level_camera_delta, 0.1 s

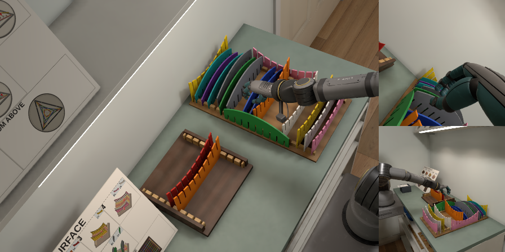R 14 1284 938, -33 92 23, -76 -40 52, 13, tips 13 27 105, 18 52 105, 3 52 105. Base. Camera 1453, -11 83 55, 99 14 0

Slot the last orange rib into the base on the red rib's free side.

R542504549502498504501t500499500i500500500m500500500 B500500500
